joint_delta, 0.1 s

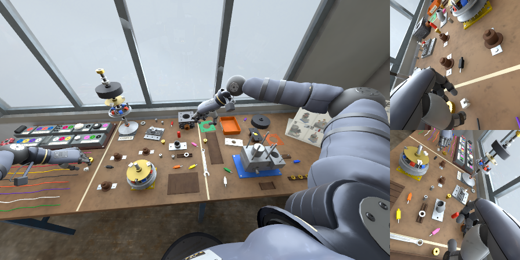R joints 99 67 -103 105 107 -50 -25, 520 -259 972, 0 0 -100, 56 83 0, 20, tips 17 22 106, 17 72 108, 6 43 74, -10 40 66, -21 39 60. L joints 75 42 -93 44 132 -65 -103, 641 333 817, 17 1 -99, -5 100 0, 20, tips 14 -22 124, 15 -72 125, 6 -43 74, -10 -40 66, -22 -39 59. Torso joints 674. Base. Head -24 45. Camera 125 -33 1388, 65 -29 -71, -41 -91 0

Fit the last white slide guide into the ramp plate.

R500500500499500500500501t500500500i500501500m500500499r500500499l500500499 L492495503494500504495500t500500500i500500501m500500500r500500500l500500500 B500500500
